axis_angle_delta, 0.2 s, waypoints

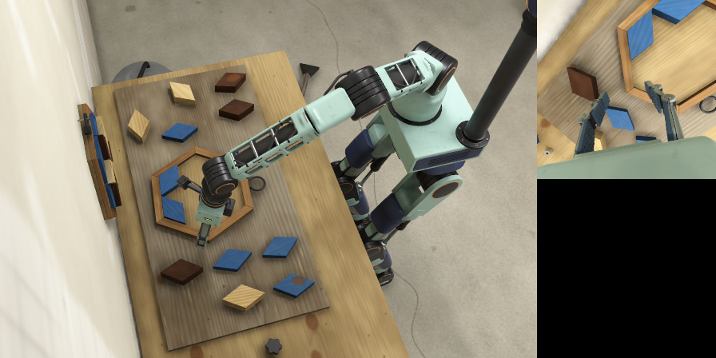R 658 170 93, 14 -7 -99, -46 -89 0, 79. Base. Camera 753 865 1509, -18 -48 -86, -96 27 5

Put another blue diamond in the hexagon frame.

position: -2.9 4.2 -0.2; rotation: 0.40 0.78 0.49 6.2
base: 0.0 0.0 0.0
